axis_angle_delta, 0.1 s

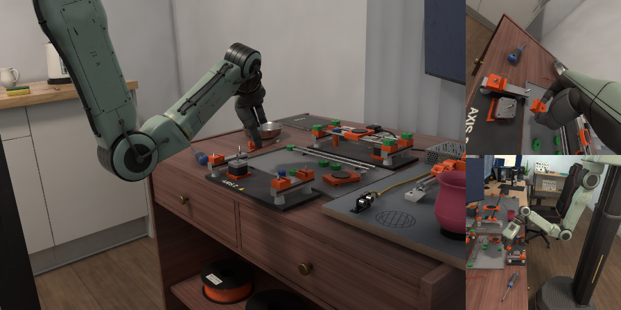R 557 122 103, 24 -11 -96, 43 90 1, 10, tips 19 37 149, 21 78 150, 8 55 76, -14 52 68. Base. Camera -92 -809 412, 50 81 -30, 84 -54 -6

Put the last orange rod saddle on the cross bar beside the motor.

position: -1.5 2.9 1.0; rotation: 0.03 0.03 1.00 15.6; gripper: 0.0; thumb: 0.2 1.6 -0.5; index: 0.2 -1.6 -0.4; middle: 0.0 0.0 0.0; ring: 0.0 0.0 0.0
base: 0.0 0.0 0.0
